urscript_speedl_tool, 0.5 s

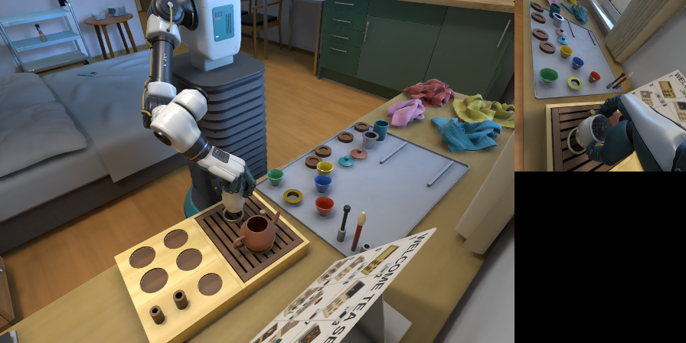R -82 499 536, 1 100 0, 100 -1 -8, 50, tips 15 13 124, 24 79 126, 7 78 125, -10 42 56, -22 42 51. Base. Camera 631, -3 63 77, 100 4 0

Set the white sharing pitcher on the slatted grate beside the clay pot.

speedl(in_tool([0.000, 0.005, 0.001, 0.00, 0.00, 0.00]), a=5)
rq_move(161)
set_thumb([0.000, 0.000, 0.000])
set_index([0.000, 0.000, 0.000])
set_middle([0.000, 0.000, 0.000])
set_ring([0.000, 0.000, 0.000])
set_little([0.000, 0.000, 0.000])
set_base([-0.008, -0.007, -0.012])
